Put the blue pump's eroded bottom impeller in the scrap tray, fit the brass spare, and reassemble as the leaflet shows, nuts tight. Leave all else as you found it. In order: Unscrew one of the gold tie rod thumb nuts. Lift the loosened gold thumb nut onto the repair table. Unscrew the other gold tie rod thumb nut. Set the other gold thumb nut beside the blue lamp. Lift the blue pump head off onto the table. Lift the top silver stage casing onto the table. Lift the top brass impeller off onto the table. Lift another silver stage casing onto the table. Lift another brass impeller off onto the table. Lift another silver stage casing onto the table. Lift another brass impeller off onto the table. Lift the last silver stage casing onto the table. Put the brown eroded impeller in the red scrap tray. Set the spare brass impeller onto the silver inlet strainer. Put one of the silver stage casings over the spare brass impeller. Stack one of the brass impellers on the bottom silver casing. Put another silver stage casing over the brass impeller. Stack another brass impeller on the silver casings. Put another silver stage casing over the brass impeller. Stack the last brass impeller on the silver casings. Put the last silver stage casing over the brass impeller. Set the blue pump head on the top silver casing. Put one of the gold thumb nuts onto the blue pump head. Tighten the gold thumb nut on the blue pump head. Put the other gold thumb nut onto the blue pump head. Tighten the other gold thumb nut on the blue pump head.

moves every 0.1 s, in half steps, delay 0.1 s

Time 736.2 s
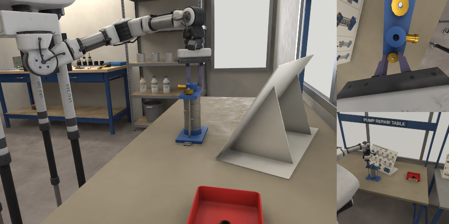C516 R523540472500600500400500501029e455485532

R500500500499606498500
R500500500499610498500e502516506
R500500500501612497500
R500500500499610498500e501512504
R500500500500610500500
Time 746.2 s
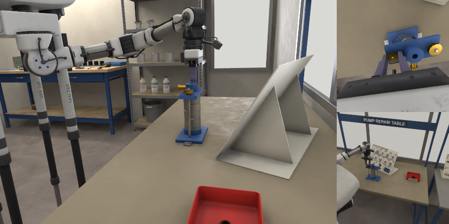C516 R522541472500600500454500411029e458501533

R501502502500522500500
hold
hold
R501502502500500500510
R501502502500500500507
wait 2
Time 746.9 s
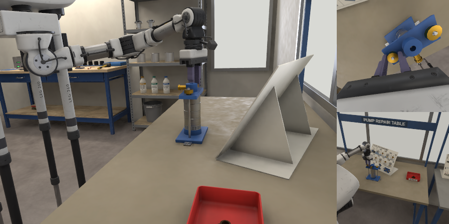C516 R523541472500600500438500422029e458502533

hold
R500500500
R499500498500474500500e498492501
R499500498500430500500
R500500500498400501500e500492500
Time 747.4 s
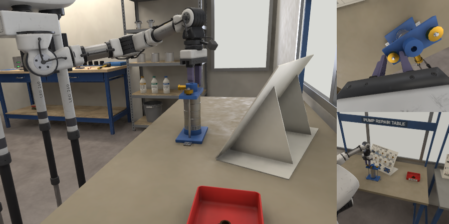C516 R523541472500600500451500413036e458501533

R500498500498390501500
R500498500500390500500e498490501
R500500500501390502500
R500500500501390502500e499490498
R500502500500390500500
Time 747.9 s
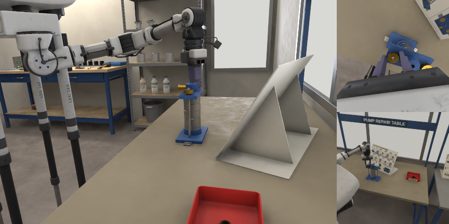C516 R523541472500600500549500413036e457499533

R500500500500390500500
R500498500500390500500e498492501
R500500500500390500500
R500500500500390500500e496488501
R500500500498390501500
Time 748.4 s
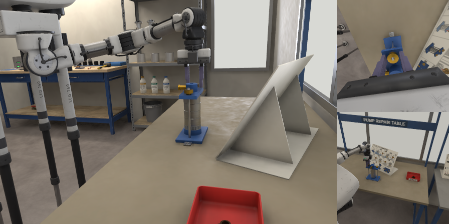C516 R523541472501600500600499499036e457497533

R500500500498390501500e499486498
R500500500499390503500
R500498500501388502500e500488496
R499500498500388500500
R499500498500390500500e497486499
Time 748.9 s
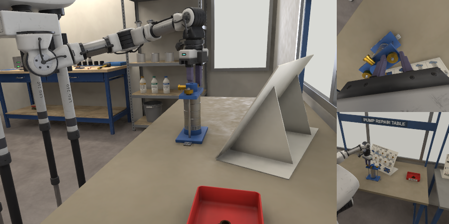C516 R523541472500600501551500586036e457494533

R500500500498390501500
R500500500500390500500e497486499
R500500500501390502500
R500500500498390501500e497486499
R500500500498390501500
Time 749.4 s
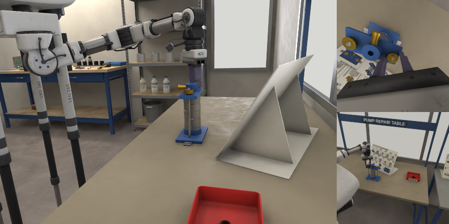C516 R523541472500600500451499587036e456491533

R500500500500390500500e495480498
R500500500500390500500
R500500500500390500500e495480498
R500500500498414501500
R500500500498460501500
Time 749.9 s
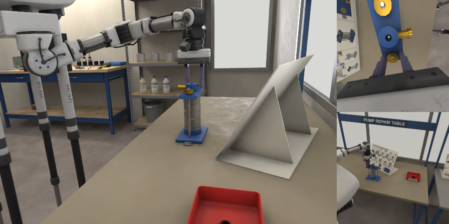C516 R523541472500600500400500504036e455486532

R500500500500490500500
hold
R500500500500500500483
R500500500
hold
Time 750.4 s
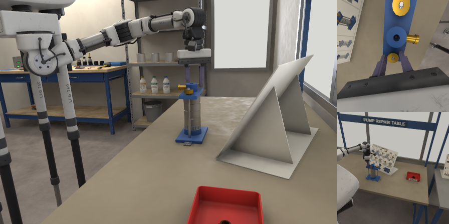C516 R523541472500600500400500493036e455486532

hold
hold
hold
R500500500500526500500
R500500500500570500500e503508501
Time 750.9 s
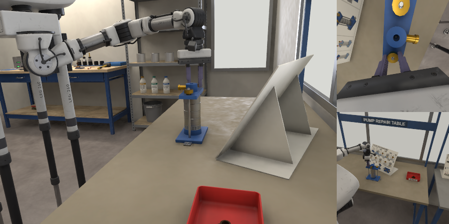C516 R523541472500600500400500501028e455487532

R500500500500600500500
R500500500500608500500e504516500
R500500500501610497500
R500500500501610497500e501514504
R500500500500610500500
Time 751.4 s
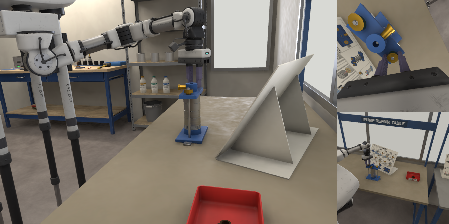C516 R523541472500600500446500584028e456491533

R500500500500610500500e503512501
R501500502500610500500
R501500502499610498500e501514504
R501500502499610498500
R501500502500608500500e499508503
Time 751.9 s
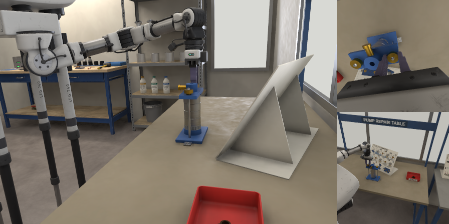C516 R523541472500600500546500589028e457495533

R501500502500608500500
R501500502499610498500e503512501
R501500502499610498500
R501500502499610498500e501506502
R501500502499610498500
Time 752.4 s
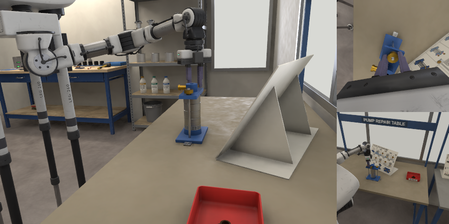C516 R523541472500600500600500506028e457497533

R501500502499610498500e501508502
R501500502499612498500
R501500502499612498500e499504503
R501500502499610498500
R501500502499612498500e498510505
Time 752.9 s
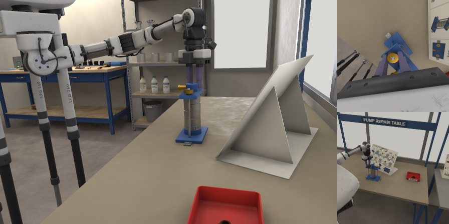C516 R523541472499600500557501418028e458499533

R501500502499612498500
R501500502499612498500e499504503
R501500502499612498500
R501500502499614498500e499502503
R501500502500590500500
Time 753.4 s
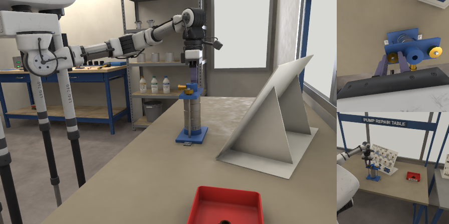C516 R523541472500600500458500409029e458501533

R499500503500546500500
hold
hold
R501500502500500500510
R501500502500500500507
hold
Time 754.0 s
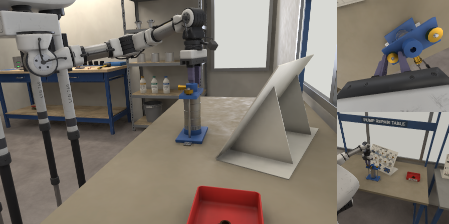C516 R523541472500600500441500419029e458502533

hold
hold
hold
R499496498
R500476500500492500500
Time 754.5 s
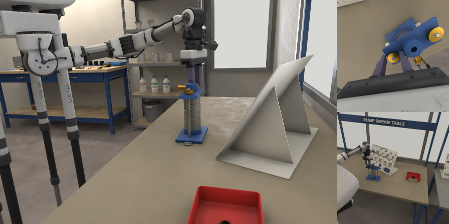C516 R523541472500600500441500419036e458501533

R498452501500484500500
R488436502500478500500e493454498
R476430505500472500540e481432507
R458440513500468500540e472444523
R439456518500468500540e465466538
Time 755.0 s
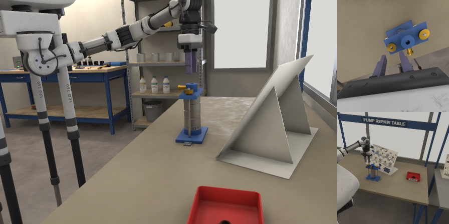C516 R517525473501600500461500408036e454489535

R425468521501468502540e459480549
R421476523499470503533e457484550
R434482518498476501500e462488542
R452488514500482500500e472490527
R475494507501490502500
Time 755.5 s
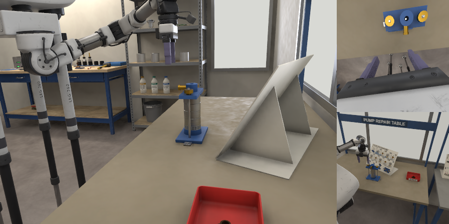C516 R500519479501600500485500401080e444485547

hold
hold
hold
hold
hold
